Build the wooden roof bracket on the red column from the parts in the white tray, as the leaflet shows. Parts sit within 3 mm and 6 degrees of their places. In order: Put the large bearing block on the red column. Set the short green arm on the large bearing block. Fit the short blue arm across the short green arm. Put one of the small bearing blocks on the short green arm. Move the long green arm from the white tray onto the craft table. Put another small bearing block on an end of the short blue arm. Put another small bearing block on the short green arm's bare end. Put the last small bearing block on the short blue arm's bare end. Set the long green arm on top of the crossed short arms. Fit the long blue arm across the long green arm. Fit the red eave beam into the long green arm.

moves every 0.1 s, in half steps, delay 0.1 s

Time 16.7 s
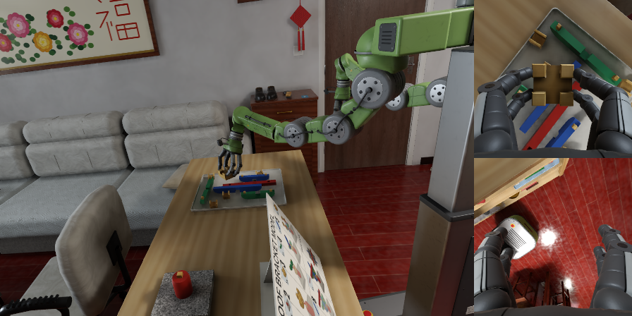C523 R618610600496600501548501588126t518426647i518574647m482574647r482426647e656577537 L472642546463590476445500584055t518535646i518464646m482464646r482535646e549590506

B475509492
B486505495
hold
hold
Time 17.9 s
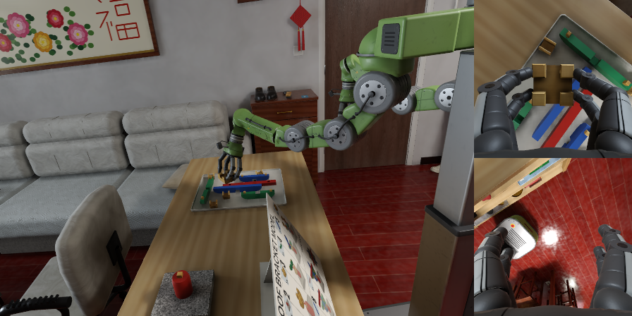C523 R619611589496600501550501586126t518426647i518574647m482574647r482426647e656577525 L472642539463590477447500585055t518535646i518464646m482464646r482535646e548590496

L499496482502496501500
L493494457503492505500
L485494422505484507500
L479492397507478508500
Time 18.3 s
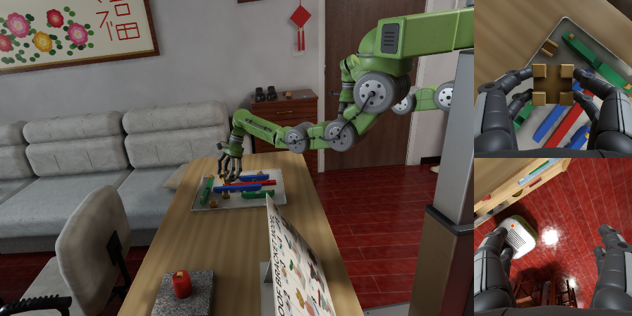C523 R620611590496600500550502586126t518426647i518574647m482574647r482426647e656577525 L471642536462590477445498584055t518535646i518464646m482464646r482535646e549592494

L474492381505476509500
L474494378504474508500
L473492375502472507500
L472492374502472507500
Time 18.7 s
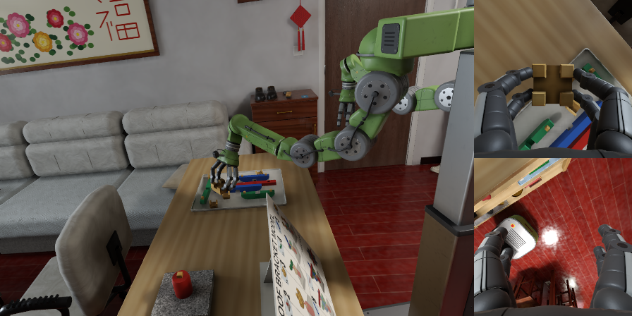C523 R619611589496600501550502586126t518426647i518574647m482574647r482426647e656577525 L466641513461588475432491573055t518535646i518464646m482464646r482535646e550600481

L472492374501472506500
L471492375499472504500
L471490375499474504500
L473492375499474502500
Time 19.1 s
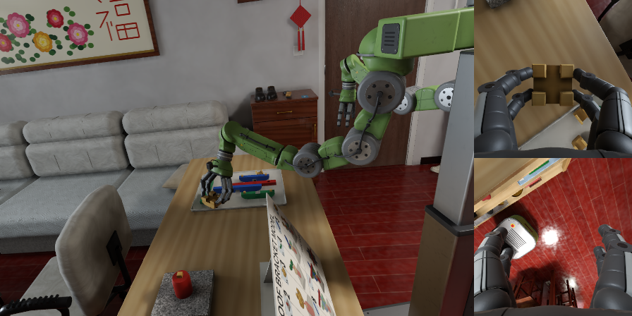C523 R620611589496600501550502586126t518426647i518574647m482574647r482426647e656577525 L460639486463587468420487558055t518535646i518464646m482464646r482535646e549603471

L472492374498472499500
L471490375498472499500
L471492375500474497500
L471492375500474497500
